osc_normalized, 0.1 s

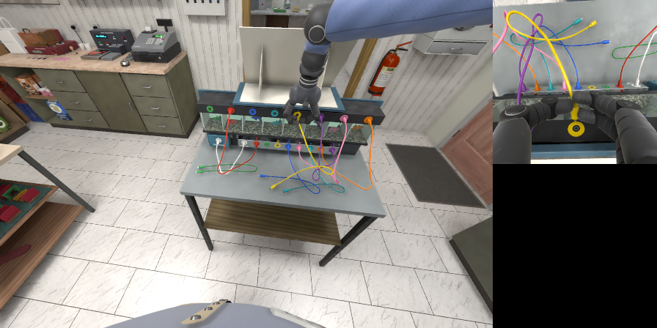R 825 -123 252, 13 -1 -99, 11 99 0, 1, tips 0 -13 159, 15 5 161, -15 15 161. Base. Camera 138 6 707, 67 9 -73, 13 -99 0

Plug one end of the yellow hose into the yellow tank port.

[0.001, -0.005, 0.000, 0.005, 0.001, -0.007, 1.00, 0.000, -0.004, 0.006, 0.000, 0.000, 0.000, 0.000, 0.006, 0.002, 0.000, 0.000, 0.000]
